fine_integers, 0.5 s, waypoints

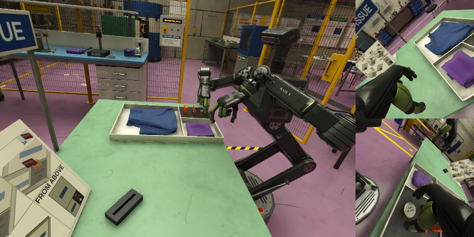R 354 -85 76, 0 0 -100, 10 99 0, 69, tips 15 5 124, 24 89 125, 6 89 126, -10 41 66, -21 39 59. L 371 282 186, -1 0 -100, -100 2 1, 69, tips 15 -5 124, 24 -89 126, 6 -89 126, -10 -40 66, -21 -39 59. Base. Camera 648 943 524, -11 -88 -46, -99 8 9
35387,-8529,7611,1611,31331,-59,6877,1529,494,12441,2376,8859,12530,649,8883,12559,-1009,4062,6563,-2101,3923,5935,37125,28215,18560,21908,-22439,-52,6860,1494,-498,12425,2410,-8852,12573,622,-8863,12552,-988,-4005,6600,-2108,-3872,5940,0,0,0

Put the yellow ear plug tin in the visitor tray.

35287,-11028,14730,3722,31167,102,6931,1543,485,12433,2375,8803,12529,646,8877,12564,-1016,4072,6543,-2113,3944,5868,37145,28248,18542,21911,-22443,-64,6847,1505,-483,12422,2407,-8874,12571,616,-8834,12550,-995,-4003,6612,-2096,-3893,5860,2,0,1
